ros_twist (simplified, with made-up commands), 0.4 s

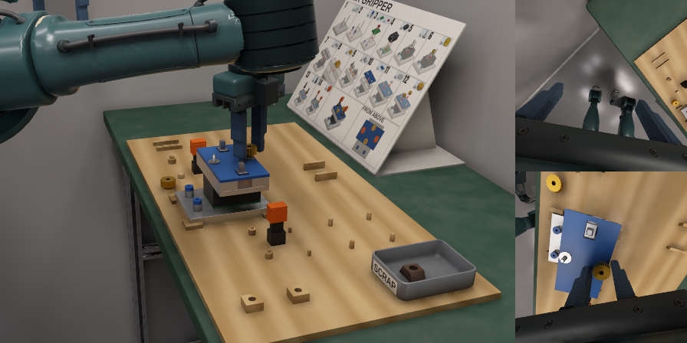R 444 -298 108, 0 0 -100, 99 -12 0, 30. L 489 169 254, 0 0 -100, 0 -100 0, 110. Base. Camera -336 -853 484, 75 52 -40, 57 -82 1

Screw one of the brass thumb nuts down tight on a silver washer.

right_twist: {linear: {x: 0.000, y: -0.001, z: -0.001}, angular: {x: -0.01, y: -0.01, z: 2.23}}
right_gripper: {position: 0.030}
left_twist: {linear: {x: 0.000, y: 0.000, z: 0.000}, angular: {x: 0.00, y: 0.00, z: 0.00}}
left_gripper: {position: 0.110}
cmd_vel: {linear: {x: 0.000, y: 0.000}, angular: {z: 0.000}}
